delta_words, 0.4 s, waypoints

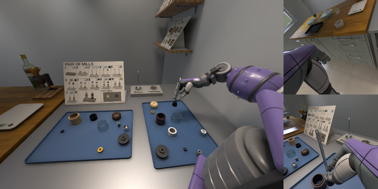R 178 284 448, -55 76 -35, -57 -3 82, 0, tips 15 35 125, 17 52 126, 7 44 69, -10 41 61. L -500 207 -328, 0 100 0, 78 0 -62, 96, tips 15 12 123, 21 -106 124, 4 -106 125, -13 -107 122. Base. Head -52 31. Camera 1343, 0 51 86, 100 0 0

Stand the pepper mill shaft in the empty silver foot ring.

R left 8 up 3 away 129 cw 29 tipright 1t501506498i501496498m500500500r500500501 L right 0 B500500500 E500500
